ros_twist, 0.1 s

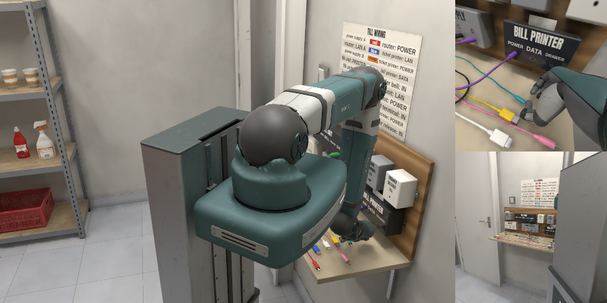R 90 479 906, -37 34 -86, 66 75 1, 9, tips 18 30 106, 18 64 108, 6 43 75. Base. Camera 341 -522 1664, -53 74 -41, 82 57 -3

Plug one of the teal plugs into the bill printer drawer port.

twist: {linear: {x: -0.051, y: 0.061, z: -0.052}, angular: {x: 0.21, y: 0.29, z: -0.18}}
gripper: {position: 0.009}
thumb: {thumb_x: 0.000, thumb_y: 0.000, thumb_z: 0.000}
index: {index_x: 0.000, index_y: 0.000, index_z: 0.000}
middle: {middle_x: 0.000, middle_y: 0.000, middle_z: 0.000}
cmd_vel: {linear: {x: 0.000, y: 0.000}, angular: {z: 0.00}}
